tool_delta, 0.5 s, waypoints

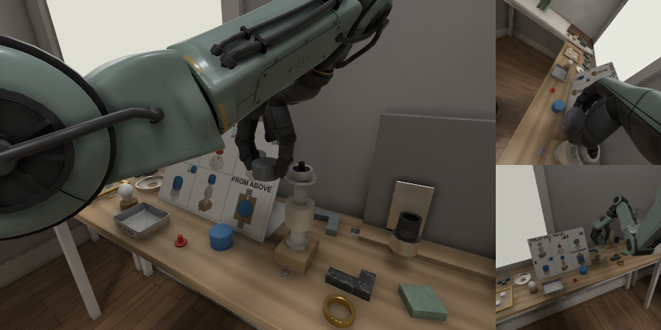R 27 172 416, 1 100 0, -67 1 74, 44, tips 18 24 148, 31 88 150, 8 87 150, -14 52 68. Base. Camera 416, -1 38 92, 100 4 0

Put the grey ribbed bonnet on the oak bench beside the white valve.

R540517605500500527485t501511498i499494499m500494499r500500500 B500500500
